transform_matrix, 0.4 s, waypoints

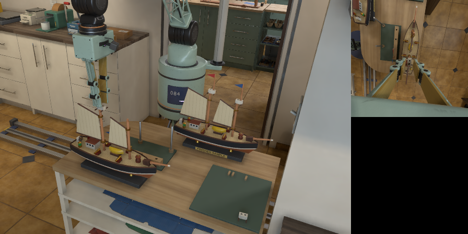R 836 -192 1123, 1 3 -100, 96 -27 0, 28. Base. Camera 1814 217 1635, -87 -12 -49, -16 99 4
matrix: 0.272 0.962 0.013 0.836 0.962 -0.272 0.031 -0.192 0.033 0.004 -0.999 1.123; gripper: 0.028
base: 0.000 0.000 0.000

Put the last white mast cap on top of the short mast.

matrix: 0.272 0.962 0.011 0.855 0.962 -0.272 0.031 -0.129 0.033 0.002 -0.999 1.144; gripper: 0.030
